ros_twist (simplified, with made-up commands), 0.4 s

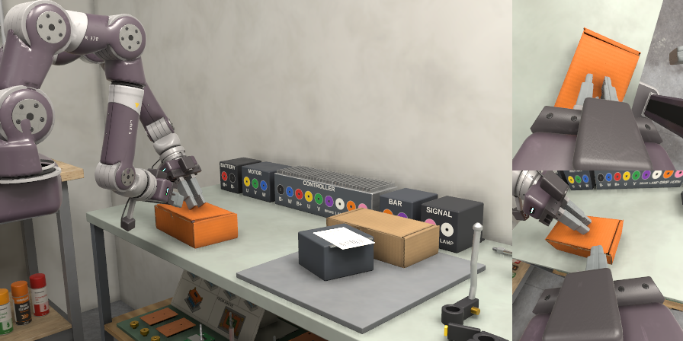R 423 -65 125, 79 39 -47, 44 -90 0, 0. L 517 18 87, 13 -56 -82, -98 -22 -1, 20. Base. Camera -153 -1247 464, 55 81 -21, 82 -57 -3

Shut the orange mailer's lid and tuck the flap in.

right_twist: {linear: {x: 0.042, y: -0.152, z: 0.043}, angular: {x: -0.01, y: -0.01, z: 0.01}}
right_gripper: {position: 0.000}
left_twist: {linear: {x: -0.002, y: 0.000, z: -0.013}, angular: {x: 0.00, y: 0.00, z: 0.00}}
left_gripper: {position: 0.020}
cmd_vel: {linear: {x: 0.000, y: 0.000}, angular: {z: 0.000}}
